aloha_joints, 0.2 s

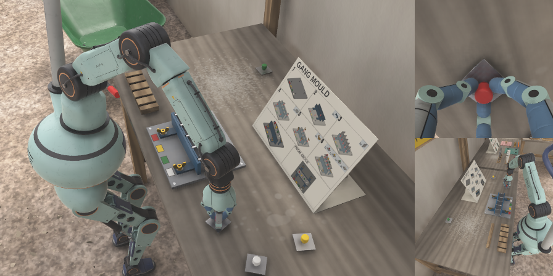R joints 65 42 86 10 49 -18, 222 -520 29, 0 0 -100, 59 -81 -1, 17, tips 0 -16 147, 14 8 147, -15 8 147. Torso joints 256. Base. Camera -88 -1179 1076, 27 66 -70, 92 -38 0
[1.130, 0.735, 1.497, 0.181, 0.857, -0.307, 0.12, 0.000, -0.016, 0.147, 0.014, 0.008, 0.147, -0.015, 0.008, 0.147, 0.256, 0.000, 0.000, 0.000]

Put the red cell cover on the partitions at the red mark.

[1.132, 0.723, 1.497, 0.179, 0.868, -0.306, 0.01, 0.000, 0.000, 0.138, -0.005, -0.003, 0.134, 0.005, -0.003, 0.135, 0.256, 0.000, 0.000, 0.000]
